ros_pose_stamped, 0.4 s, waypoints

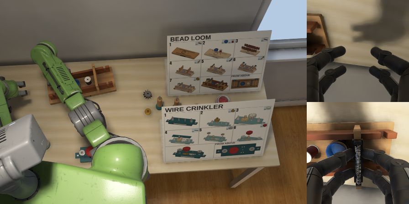R 569 89 86, 2 -1 -100, -17 99 -1, 9, tips 19 -12 145, 18 13 145, -18 13 145, -18 -12 145. L 502 262 149, 33 5 -94, -18 98 -1, 39, tips 18 28 146, 18 -28 146, -18 -28 146, -18 28 146. Base. Camera -103 -269 1469, 37 -2 -93, -6 -100 0
right_pose: {position: {x: 0.5686, y: 0.0887, z: 0.0865}, orientation: {x: -0.086, y: 0.996, z: -0.005, w: 0.009}}
right_gripper: {position: 0.0087}
right_thumb: {thumb_x: 0.0189, thumb_y: -0.0118, thumb_z: 0.1447}
right_index: {index_x: 0.0184, index_y: 0.0129, index_z: 0.1451}
right_middle: {middle_x: -0.0184, middle_y: 0.0128, middle_z: 0.1451}
right_ring: {ring_x: -0.0184, ring_y: -0.0121, ring_z: 0.1447}
left_pose: {position: {x: 0.5023, y: 0.2620, z: 0.1491}, orientation: {x: -0.088, y: 0.981, z: 0.010, w: 0.172}}
left_gripper: {position: 0.0392}
left_thumb: {thumb_x: 0.0184, thumb_y: 0.0276, thumb_z: 0.1464}
left_index: {index_x: 0.0184, index_y: -0.0276, index_z: 0.1463}
left_middle: {middle_x: -0.0184, middle_y: -0.0278, middle_z: 0.1461}
left_ring: {ring_x: -0.0184, ring_y: 0.0281, ring_z: 0.1463}
base: {forward: 0.0000, left: 0.0000, turn_left: 0.000}

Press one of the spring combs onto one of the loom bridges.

right_pose: {position: {x: 0.5674, y: 0.0880, z: 0.0747}, orientation: {x: -0.086, y: 0.996, z: -0.006, w: 0.006}}
right_gripper: {position: 0.0000}
right_thumb: {thumb_x: 0.0187, thumb_y: 0.0178, thumb_z: 0.1260}
right_index: {index_x: 0.0184, index_y: -0.0303, index_z: 0.1144}
right_middle: {middle_x: -0.0184, middle_y: -0.0291, middle_z: 0.1154}
right_ring: {ring_x: -0.0184, ring_y: 0.0294, ring_z: 0.1144}
left_pose: {position: {x: 0.5038, y: 0.2628, z: 0.1482}, orientation: {x: -0.088, y: 0.981, z: 0.010, w: 0.171}}
left_thumb: {thumb_x: 0.0184, thumb_y: 0.0277, thumb_z: 0.1463}
left_index: {index_x: 0.0184, index_y: -0.0275, index_z: 0.1462}
left_middle: {middle_x: -0.0184, middle_y: -0.0279, middle_z: 0.1461}
left_ring: {ring_x: -0.0184, ring_y: 0.0281, ring_z: 0.1462}
base: {forward: 0.0003, left: 0.0004, turn_left: 0.001}
